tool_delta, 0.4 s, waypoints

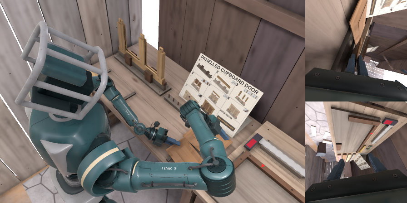R 279 840 506, 67 68 -30, 41 0 91, 73. L 135 1108 676, 93 26 -27, 25 -97 -7, 8. Base. Camera 1170, 1 75 66, 100 -1 0

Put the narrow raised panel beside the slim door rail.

L515627412508483534492 B500500500
